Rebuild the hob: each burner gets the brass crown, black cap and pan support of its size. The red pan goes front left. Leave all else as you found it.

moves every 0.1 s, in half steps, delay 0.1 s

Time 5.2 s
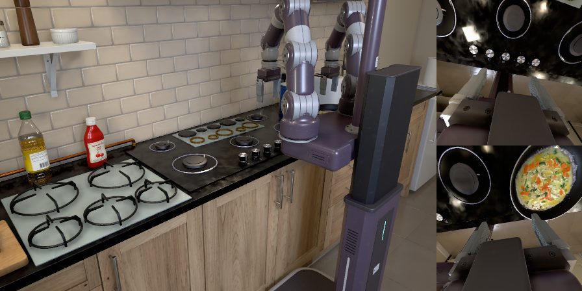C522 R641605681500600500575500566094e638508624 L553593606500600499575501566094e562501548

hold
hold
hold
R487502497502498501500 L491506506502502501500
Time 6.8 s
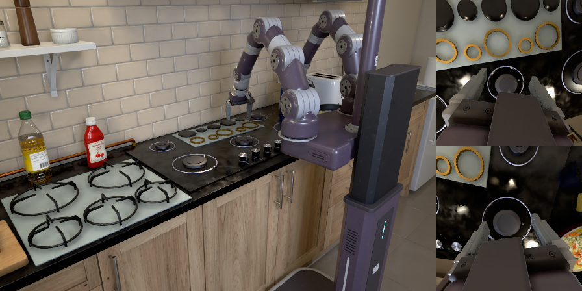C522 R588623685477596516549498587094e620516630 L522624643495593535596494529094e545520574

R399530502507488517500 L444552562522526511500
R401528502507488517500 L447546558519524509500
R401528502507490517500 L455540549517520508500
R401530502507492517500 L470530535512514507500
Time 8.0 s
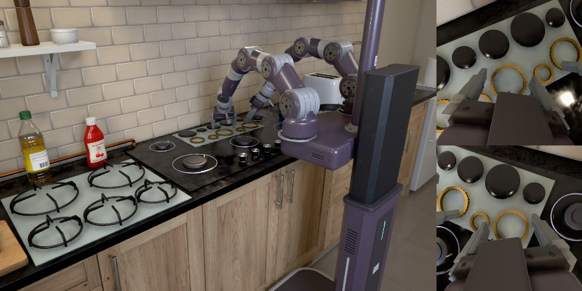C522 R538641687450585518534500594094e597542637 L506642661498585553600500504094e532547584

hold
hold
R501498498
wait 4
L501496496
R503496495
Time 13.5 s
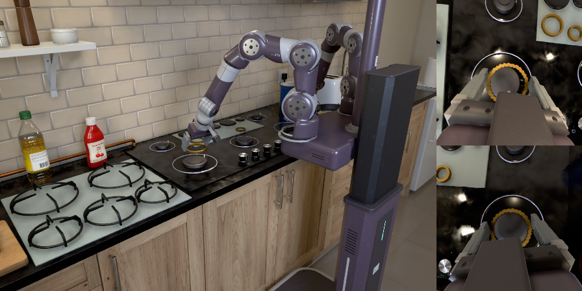C522 R593636679458585532560500580091e627529624 L474634575471585545584500555090e530530535

L498512494
hold
L501500498
hold
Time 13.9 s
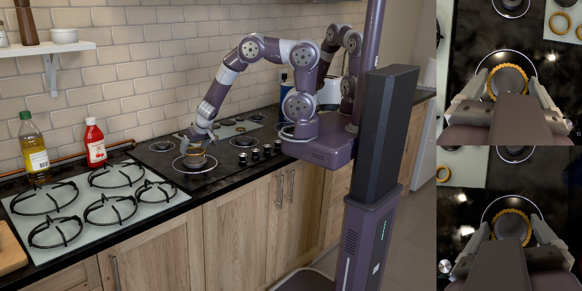C522 R593636679458585532560500580091e627529624 L473636573471585544583500556090e529532534

hold
L502498499
hold
hold
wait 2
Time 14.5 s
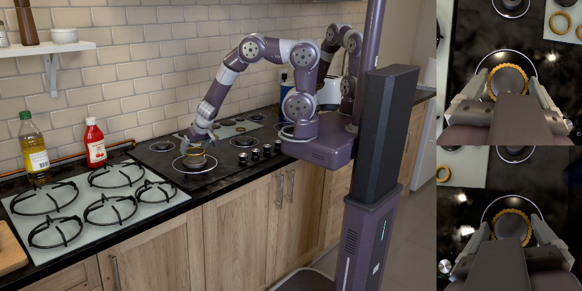C522 R593636679458585532560500580091e627529624 L473636573471585544583500556090e529532534

hold
R503510497504500507500 L503512497505500505500
R505524495509500512500 L503526497510500508500
R505526495509500512500e509528487 L505526497513500509500e508540490
R503522497506500509500 L503522497510500508500
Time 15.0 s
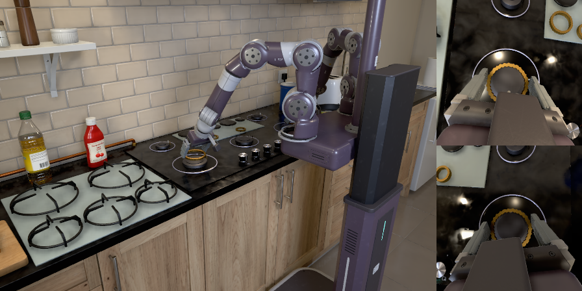C522 R594640678453581535560500580091e629533622 L473640573468581548583500556090e531536533

R501516498 L499518498
R500510500 L500512500e490508503
R497506503 L499506504e487500506
R495504503 L498504507e488498507
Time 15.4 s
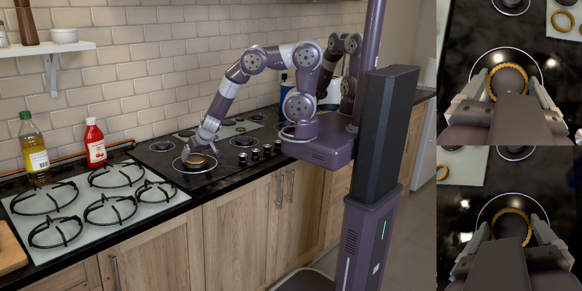C522 R593644678451579537560500580091e629538623 L473644573466579551583500556090e530541532

R498504501494500491500 L501504502492500494500
R499506498488500485510 L499504498484500488510
R498502494491500488500 L497502497487500491500
R498498494 L497500495
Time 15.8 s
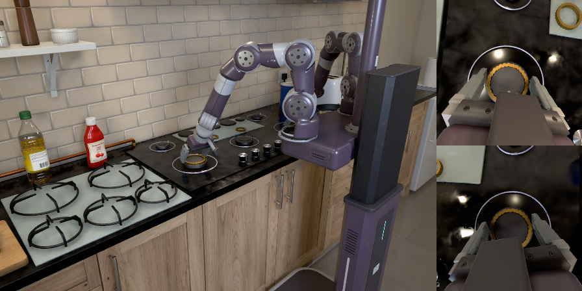C522 R593645679457584532560500580094e627537626 L472645574470584545583500556094e526538535

R504496499 L506496498
R510496506 L511496503
L507498502
R499498498 L499496498
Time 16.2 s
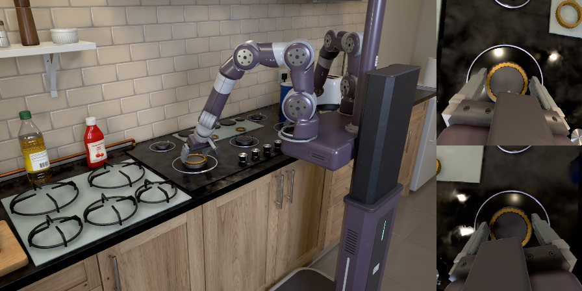C522 R593645679457585532560500580094e627536627 L473645574470585544583500556094e525538536

R497490497 L497490497
R499482496 L499482496
R499474496 L502474499
R491472496500498500500 L505470511500502500500
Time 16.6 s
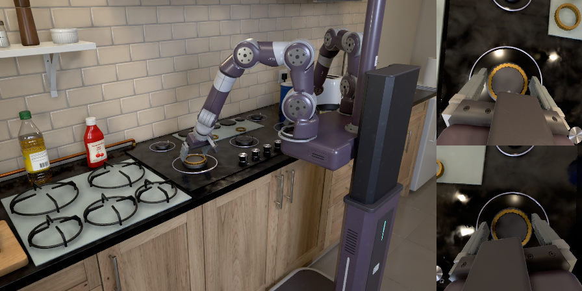C522 R593642679458585532560500580094e626534626 L473643574470585544583500556094e525536536

R459480494500490500500 L514478544500510500500
R427488490500482500466 L521490579500520500466
R408496487500478500500 L526498597500524500500
R401498487500476500500 L528498604500524500500
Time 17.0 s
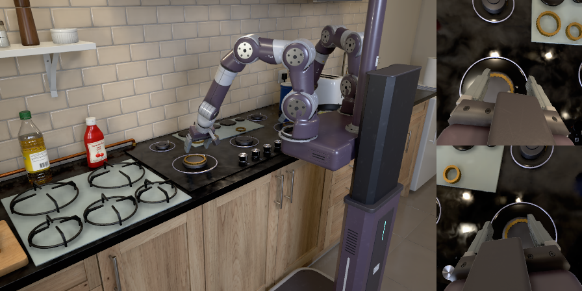C522 R581638677455585528553500585062e622531626 L476639586475585547588500548065e526533540

R401498485500478500500 L530496604500524500500
R403496484501478502500 L531496599502522499500
R401496485501478502500 L531496601502522499500
R403498484501482502500 L529496602502520499500
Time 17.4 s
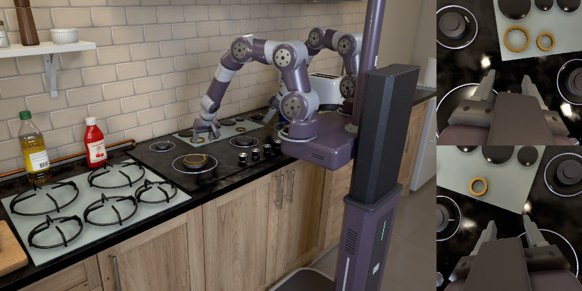C522 R559638674452585520538500593060e610532628 L482639609483585550595500532060e525534553

R401498485501482502500 L529498602502518499500
R403496486501482502500 L529498600502518499500
R412496488501486502500 L527496592502516501500
R425498489501490502500 L524496581502512501500
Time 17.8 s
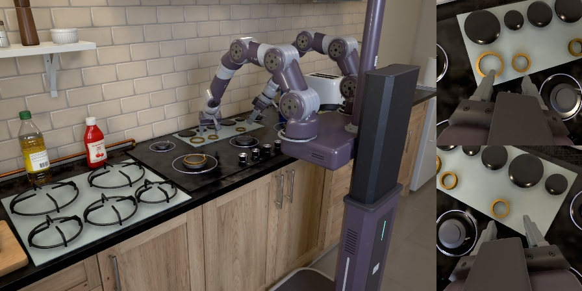C522 R537638671449585514525500597060e598535630 L488639632491585551598500518060e525537566

R442500491499492502500 L519498565502510499500
R457504493501494502500 L514502546502508499500
R476508496500496500500 L509508525
R493510498 L502512508
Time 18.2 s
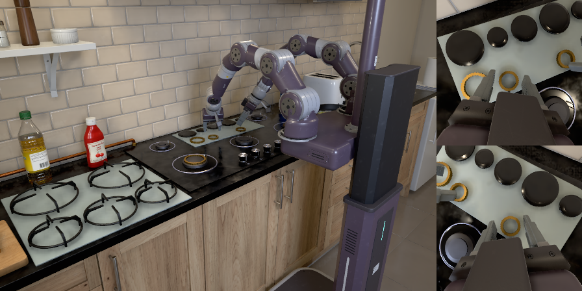C522 R525640670448585511520500598060e590539630 L492640644494585552599500512060e525541574

R502506499 L502510499
R504504499
hold
hold
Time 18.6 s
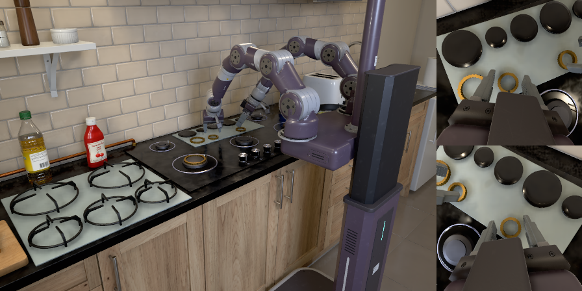C522 R525641670448585510519500598060e589541631 L492642645494585553599500512060e525543575

hold
R501508498 L504510499
R501520496 L506520498
R499524496 L503522497
R501520498 L501518498
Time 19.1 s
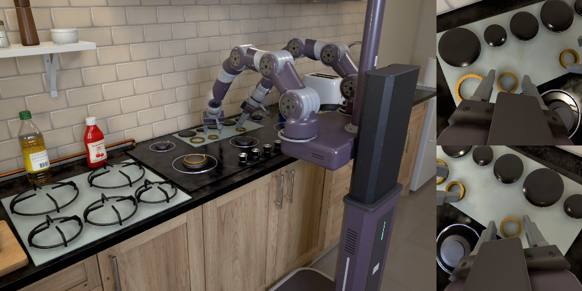C522 R525644670448585510519500598060e588543631 L492644645494585553599500512060e525545576

R501512498 L501514498
R501508498 L503508497
hold
hold
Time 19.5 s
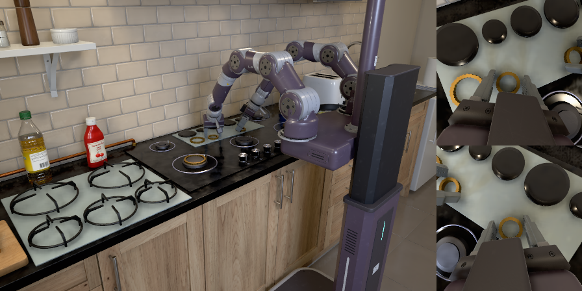C522 R524647670448585510519500598060e588546632 L492648645494585553599500511060e525548576

hold
R502498499501500502460 L502498499500500500460
R502498499501500502460 L502500499500500500460
R501500498500500500460 L501500498500500500460
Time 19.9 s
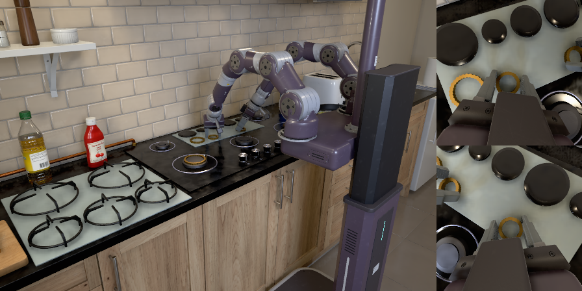C522 R524647670448585510519500598052e588546632 L492648645494585553599500511052e525548576

R501500498500500500490 L501500498500500500490
R501500498500500500490 L501500498500500500490
R501500498500500500490 L501500498500500500490
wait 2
R504490499 L501492498
R504476499 L499480496
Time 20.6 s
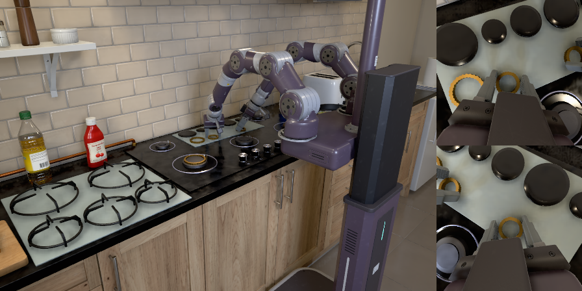C522 R524647670448585510519500598052e588546632 L492648645494585553599500511052e525548576

R511462518500506500500 L485464491500496500500
R525458547500516500500 L462456483500488500500
R538464575500522500500e509490512 L439460475500482500500e474474488
R546478589500526500500 L421476467500478500500
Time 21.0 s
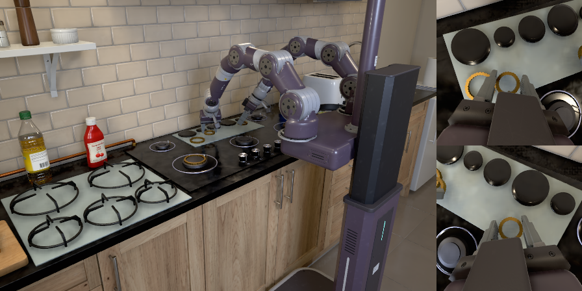C522 R528640677449585514527500596052e590541633 L486640643491585552598499518052e524543574

R549486597500530500500 L409488462501474502500
R549488599502530499500 L407490461501474502500
R550486596502528499500 L407488463501474502500
R553486598502528499500 L407488461500474500500
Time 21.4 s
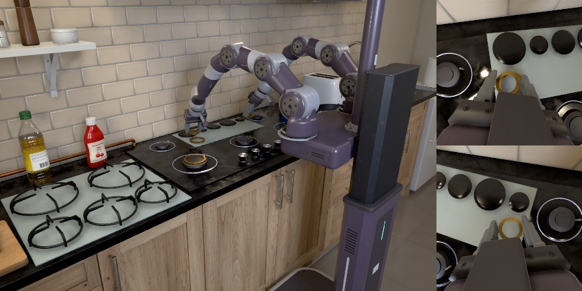C522 R539637699453585524547501588052e596542640 L466637635481585550593499536052e516542570

R550488594502526499500 L409488460500474500500
R544488586502524499500 L409488462499476502500
R538490575502522499500 L414490463499478502500
R531496556502516499500 L424490464501480502500
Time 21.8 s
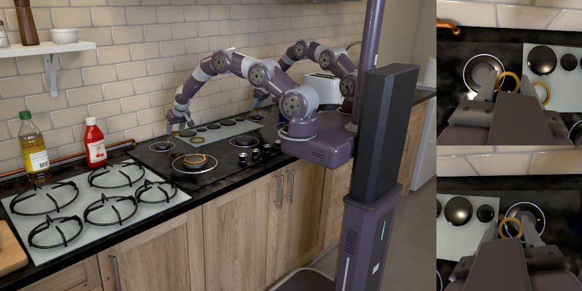C522 R549634719459585533563500578052e601546648 L445635627473585545585500553052e508546566

R521502534500510500500 L438492471501484502500
R510510514 L453496477501488502500
R502510501 L474504486501492502500
R501506498 L490510494
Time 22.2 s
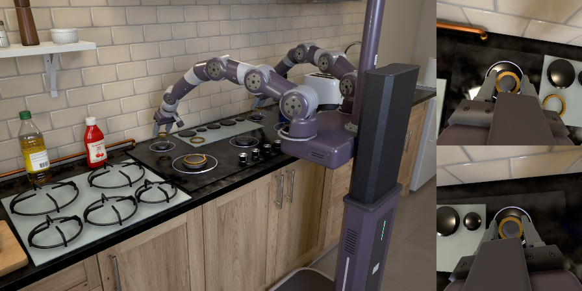C522 R552636726461585535568500573052e602551652 L432635621467585541579500562052e503551563

L499508498
L503504497
L503502497
hold
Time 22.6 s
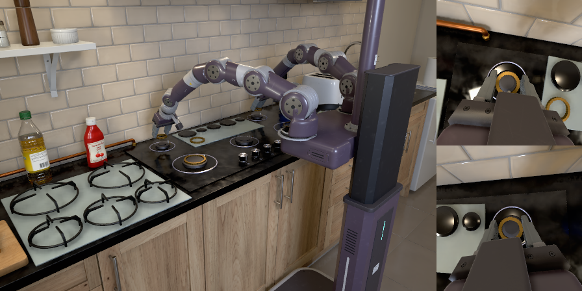C522 R552637726461585536568500573052e602552652 L431637621467585541578501562052e502554563

hold
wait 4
R501508496508500508500 L506508498510500506500
R502520493515500517500 L510520497518500512500
R507522494515500517500 L507522494516500512500
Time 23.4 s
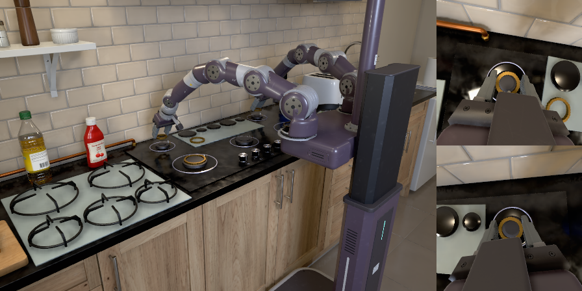C522 R552638726459583537568500574052e603552652 L432638621466583544578500562052e502554563

R509518495511500511500 L504522493511500511500
R505516497 L503516495
R502512499502500501500 L501512498
R499508502 L499506502
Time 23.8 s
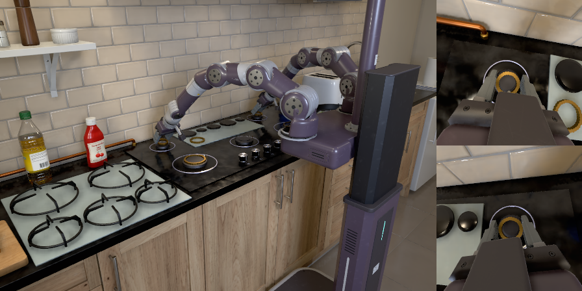C522 R553643725452576544568500574052e605556650 L432643620459576551578500562052e503557561

R495504503498500499500 L497502505499500498500
R494502502489500490500 L499504504491500490500
R497506497483500482510 L503506503481500484510
R501504496488500485504 L499504496484500488504
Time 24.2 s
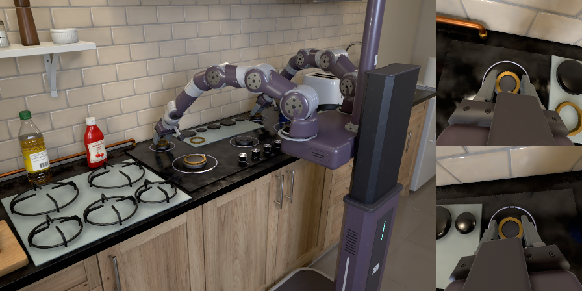C522 R552644726455579541568500574052e603557653 L432645621462579548578500562052e501558563

R500500492494500493500 L495500491492498494500
R503496495 L501494496
R509496504 L511496503
hold
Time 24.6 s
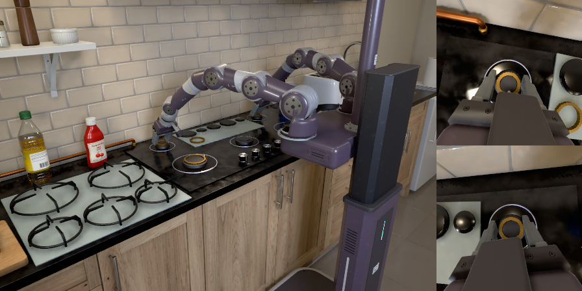C522 R552645726461585536568500573056e601557654 L431645621467585541578500563056e500560564

R502498499500500500508 L502496499501500502508
R497492495 L499490496
R498482494 L499484496
R498476494 L504476499500502500500
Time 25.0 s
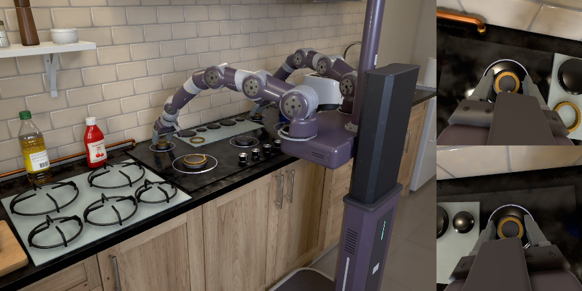C522 R552644727461585536568500574064e601557654 L432645622466584541578500563064e501559565

R496474493500498500500 L512472505
R479478483500490500500 L531478529500508500500
R455486471500478500500 L555488560502518499500
R438494461500470500500 L570494577502522501500
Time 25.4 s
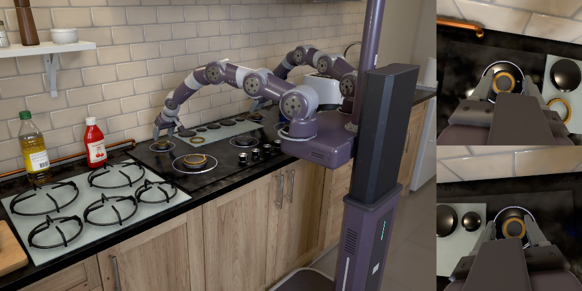C522 R550639725460585535565500576064e601553652 L435640624467584543580500560064e503555566

R430496454500468500500 L574494582502524501500
R432494456500468500500 L575496579502524499500
R437494459501472502500 L577496581502524499500
R451498465501478502500 L577496581502524501500
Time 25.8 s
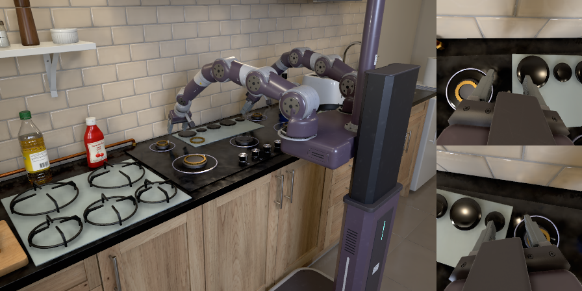C522 R534639716453585525546499589064e595556650 L450639642475584549589500545064e509555574

R467500476500484500500 L577496581504524501500
R484508486498490501500 L572494576504524501500
R494512493 L566496569502520499500
R499510496 L555498558502516499500
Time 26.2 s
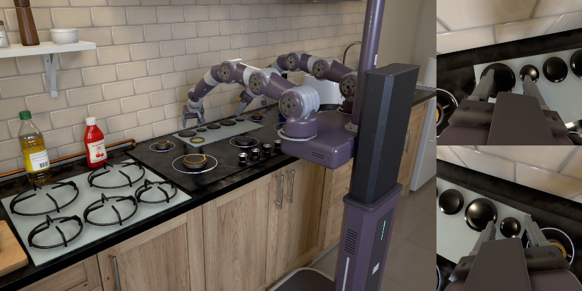C522 R526640711450585518534500594064e591560649 L467639661484583554596500528064e516558582

L542500543502514499500
L525504522
L510512508502502499500
L504512499
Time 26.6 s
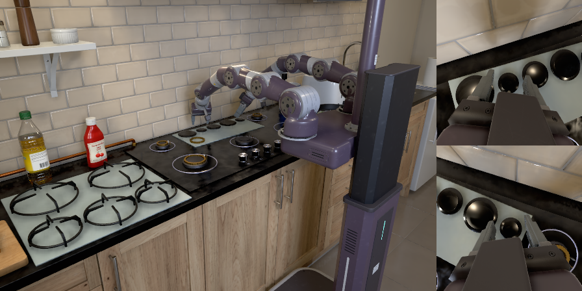C522 R526641710450585518534500594064e591562649 L476639671489583555598500519064e520565586

hold
L501500496
R503498497
hold
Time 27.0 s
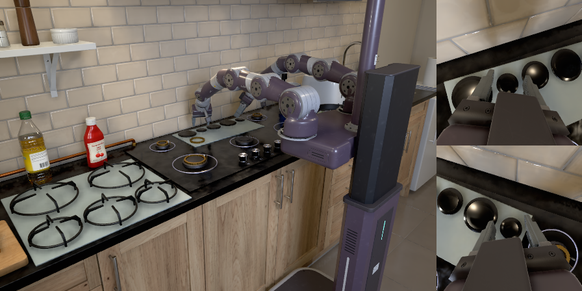C522 R526641710450585518534500594064e591562649 L476641671490582556598500519064e520566587

hold
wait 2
L503498495
hold
hold
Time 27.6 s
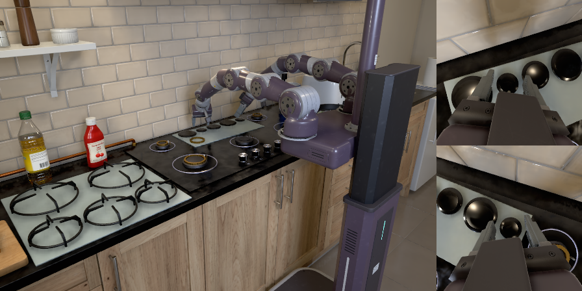C522 R526641710450585518534500594064e591562649 L476641671490582556598500519064e520566586

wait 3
R499508496 L503508495
R499520496 L503520495
R501522496 L501524496
R501518498 L501520496
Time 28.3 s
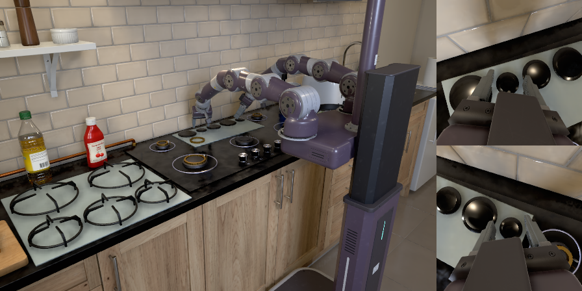C522 R526644710450585518534500594064e591564649 L476644671490582556598500519064e520568587

R501514496 L503512497
R501508496 L503506497
hold
L501500496
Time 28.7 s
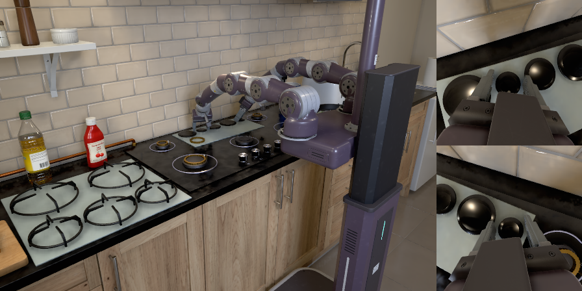C522 R526647710450585518534500594064e591566649 L476648671490582556598500519064e520571587

R501498498500500500460 L501498496501500502460
R501498498500500500460 L501498498501500502460
R501498498500500500460 L501498498502500499460
R501500498500500500490 L503498497502500499490
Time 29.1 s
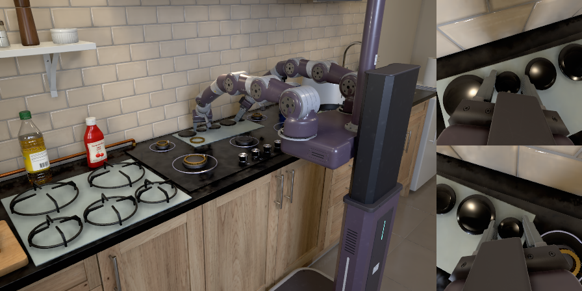C522 R526647710450585518534500594055e591567649 L476648671489582556598500519054e520571587

R503500497502500499490 L501498496500500500490
R503500497500500500490 L501498496500500500490
hold
L503498497
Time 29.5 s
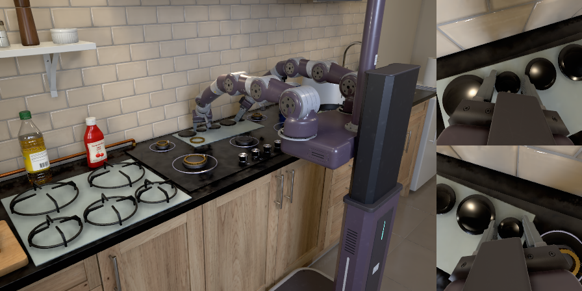C522 R526647710450585518534500594055e591567649 L476648671489582557598500519054e519571587

R501496498 L503496497
R503484497 L501484498
R508468500502502499500 L498470492
R525454510502510499500 L482456472500494500500
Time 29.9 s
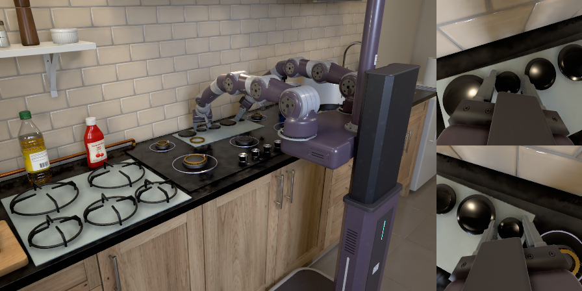C522 R526646710450585518534500594055e591566649 L476647671489582557598500519054e519570587

R545450521500518500500 L464452452500488500500
R563458535500526500500 L448464435500484500500
R576470544500534500500 L436480424498480501500
R578478543500534500500 L431486421498478501500
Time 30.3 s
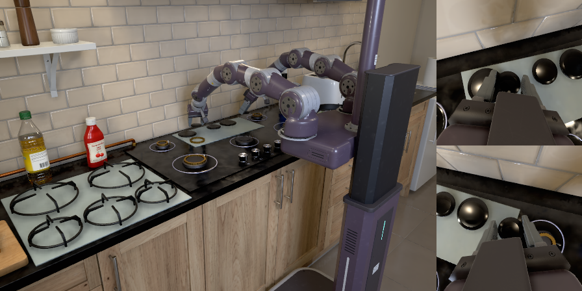C522 R535637716453585525546500589055e595555650 L469638662485582556596500527054e517558582

R568480538500530500500 L434488422500478500500
R555486529500524500500 L433488420500478500500
R541494520499516498500 L433488419500478500500
R521504509499508498500 L433488420500478500500
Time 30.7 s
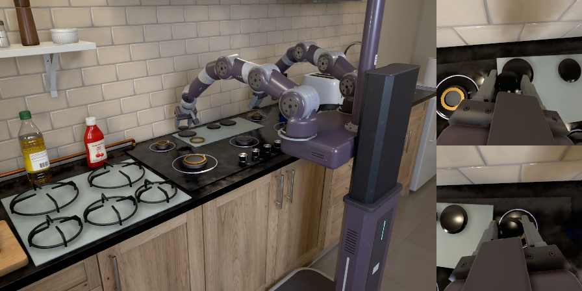C522 R550633725459584534565500576055e602549651 L453636645476582552591500542054e511552574

R509510502502504499500 L436490422498480501500
R504510499 L442490429498480501500
L448490437500482500500
L459494449500486500500
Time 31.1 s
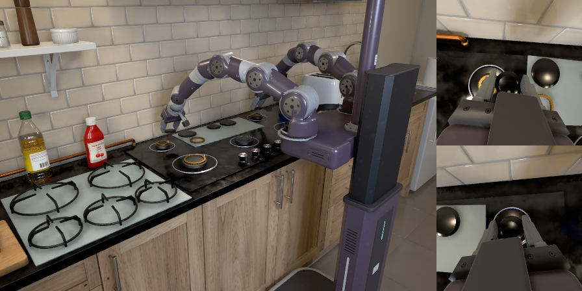C522 R552635726461585536568500573055e602550652 L439634629468582547583500556054e505550566

R501498496 L472500464500490500500
L487506481
L498512492
L501508498
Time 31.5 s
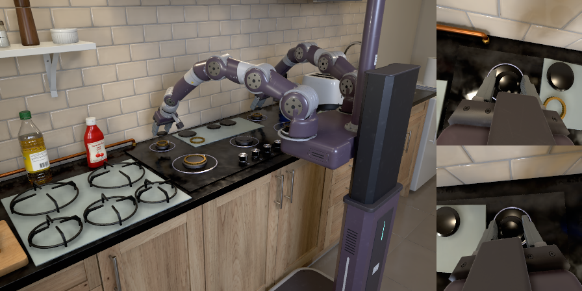C522 R552635726461585537568500573055e602550652 L432634621465582545578500562054e503551562

hold
L503498497
hold
hold
